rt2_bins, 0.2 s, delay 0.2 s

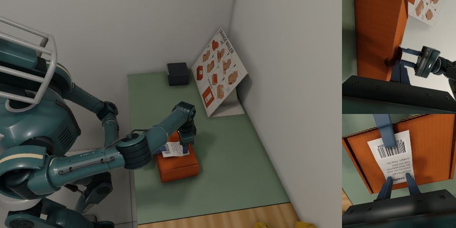R 553 -27 84, 1 0 -100, -6 100 0, 36. L 463 -29 89, 99 6 -15, 15 1 99, 0. Base. Camera 360 -712 991, 14 69 -71, 98 -19 1

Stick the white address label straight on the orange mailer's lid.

0 128 128 128 128 128 128 171 118 127 131 128 128 128 225 128 128 128
